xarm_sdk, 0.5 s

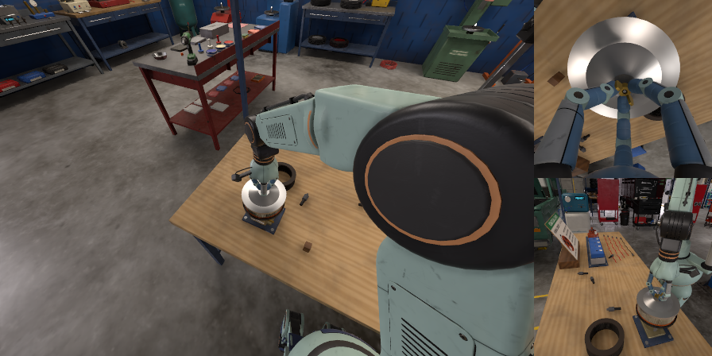R 385 338 201, 1 1 -100, 96 26 1, 12, tips 0 -13 147, 15 7 147, -10 7 147. Base. Camera 44 231 709, 60 17 -78, 27 -96 0
arm.set_servo_cartesian([384.6, 338.0, 200.5, 179.6, -0.3, 105.3])
arm.set_gripper_position(70)
arm.move_thumb(0.0, -12.6, 147.1)
arm.move_index(14.5, 7.5, 147.4)
arm.move_middle(-10.4, 7.3, 146.8)
base.move(0.0, 0.0, 0.0)

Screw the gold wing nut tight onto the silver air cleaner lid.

arm.set_servo_cartesian([396.7, 357.6, 207.1, 179.6, -0.3, 105.5])
arm.set_gripper_position(273)
arm.move_thumb(0.0, -32.6, 146.0)
arm.move_index(25.1, 14.3, 146.4)
arm.move_middle(-28.3, 16.4, 145.8)
base.move(-0.1, -0.1, 0.0)
